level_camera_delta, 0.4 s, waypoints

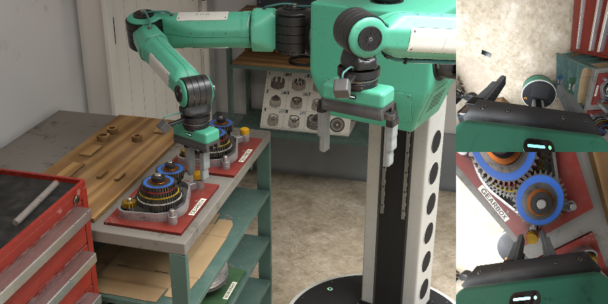R -98 787 1678, -1 100 -1, -75 0 67, 34. L 203 530 1197, 0 100 0, -81 0 58, 110. Base. Camera 836, -1 40 92, 100 3 0

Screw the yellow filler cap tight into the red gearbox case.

R500500500500500500468 L500500500500500500500 B500500500
